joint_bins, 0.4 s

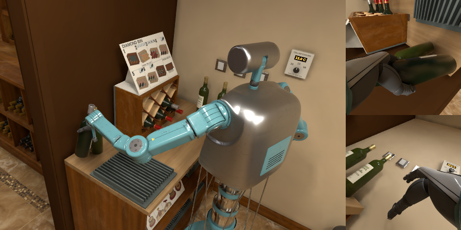R joints -27 36 -22 95 -96 -81 129, 308 -460 121, 69 -63 -35, 30 -20 93, 96, tips 15 -11 123, 21 105 125, 4 105 125. L joints 35 56 -18 69 79 -46 -105, 591 543 231, 67 46 -59, -41 89 22, 58, tips 18 -11 124, 22 -87 125, 4 -80 125. Torso joints 427. Base. Camera -537 944 1053, 64 -56 -52, -61 -78 10

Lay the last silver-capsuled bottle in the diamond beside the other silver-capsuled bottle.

128 128 128 129 128 128 128 255 128 128 128 128 128 128 128 128 128 119 148 106 185 79 121 159 115 127 128 128 127 129 128 128 128 128 128 128 128 128
